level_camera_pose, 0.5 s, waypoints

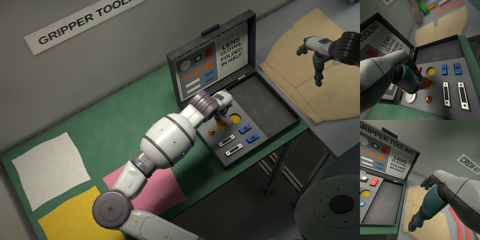R 416 1162 866, 0 100 0, -27 0 96, 119, tips 21 -14 152, 30 130 154, 6 130 155. L 105 1362 783, 0 100 -1, -48 -1 -88, 0, tips 21 -44 153, 25 -73 155, 9 -55 79. Base. Camera 1490, -4 87 49, 100 4 0
R604791466500600500473500596119t500500500i500500500m500500500 L526841446500600499452499412000t500500500i500500500m500500500 B500500500

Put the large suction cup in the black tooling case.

R604791467 L542848456500600500455500411000t501491498i501509497
